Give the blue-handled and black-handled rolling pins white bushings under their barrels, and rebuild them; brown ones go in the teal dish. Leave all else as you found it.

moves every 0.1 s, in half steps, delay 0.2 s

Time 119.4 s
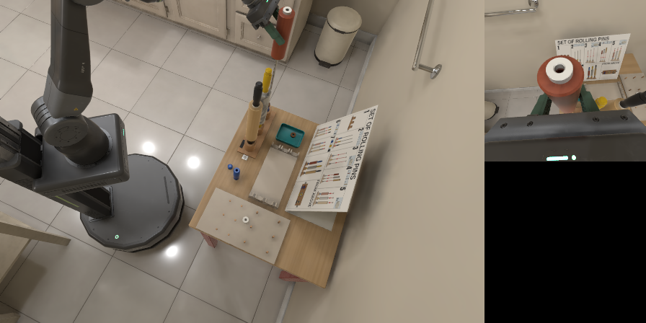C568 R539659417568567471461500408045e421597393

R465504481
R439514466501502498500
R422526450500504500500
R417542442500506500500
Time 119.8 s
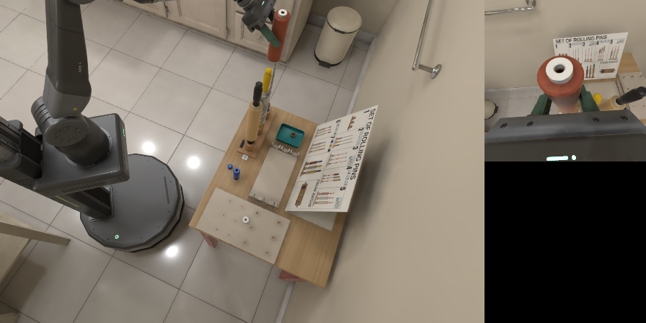C568 R532661414568567471460500408045e416593390

R424554438500506500500
R432562435499506502500
R438566432499506502500
R447570427500506500500
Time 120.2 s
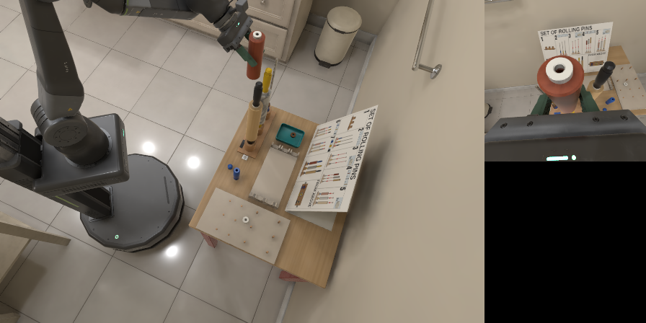C568 R516672401567567468456500410045e407588383

R456572423500506500500
R466572419502506501500
R475572414500506500500
R486570411500506500500
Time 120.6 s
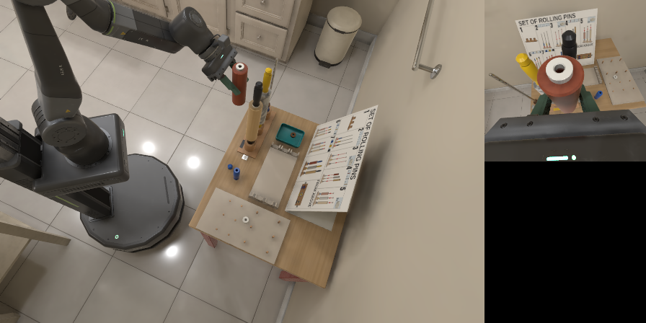C568 R506688385566567465453500412045e408587378

R496568409500506500500
R505564409500506500500
R512562408500506500500
R519560407500506500500
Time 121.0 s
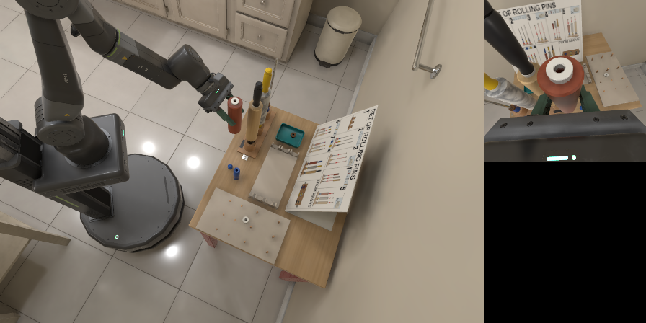C568 R505703366564567462449500414045e418590372

R524556405500504500500
R531552406500504500500
R534550408500504500500
R536550409500504500500
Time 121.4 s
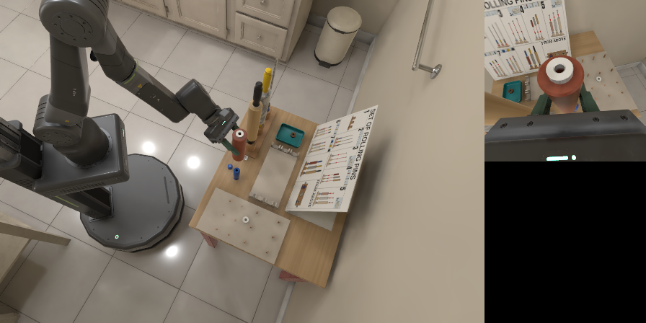C568 R510716345562567460445500416045e431597360

R540548408500504500500
R544546410500504500500
R546544411498506499500
R546542411
